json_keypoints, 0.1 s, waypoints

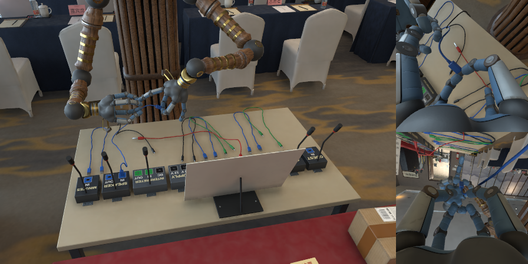R 527 -97 209, -10 99 -10, -80 -2 60, 38, tips 0 -29 179, 29 0 179, 0 29 179, -29 0 178. L 519 12 175, -17 -57 -81, -99 10 14, 5, tips 0 12 160, 116 0 177, -1 -13 160, -115 0 177. Base. Camera 1773 -47 965, -79 15 -60, 19 98 0
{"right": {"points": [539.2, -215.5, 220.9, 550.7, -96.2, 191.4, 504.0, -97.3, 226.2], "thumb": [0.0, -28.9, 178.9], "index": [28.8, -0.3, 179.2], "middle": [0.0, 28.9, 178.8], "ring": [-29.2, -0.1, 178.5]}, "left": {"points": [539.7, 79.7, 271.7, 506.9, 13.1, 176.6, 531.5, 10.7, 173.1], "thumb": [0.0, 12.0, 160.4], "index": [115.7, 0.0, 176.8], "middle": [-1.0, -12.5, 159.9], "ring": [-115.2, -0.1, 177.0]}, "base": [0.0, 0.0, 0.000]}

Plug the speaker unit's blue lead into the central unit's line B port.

{"right": {"points": [537.3, -201.5, 214.5, 549.3, -81.2, 189.4, 502.8, -83.3, 224.2], "thumb": [0.0, -29.1, 178.7], "index": [29.4, -0.1, 178.8], "middle": [0.0, 29.3, 178.7], "ring": [-29.3, -0.2, 178.4]}, "left": {"points": [540.2, 80.5, 271.9, 509.9, 13.8, 176.3, 529.7, 11.8, 173.6], "thumb": [0.0, -2.4, 148.5], "index": [115.4, 0.0, 177.0], "middle": [0.0, 9.1, 141.0], "ring": [-115.4, -0.1, 177.5]}, "base": [0.1, 0.2, 0.000]}
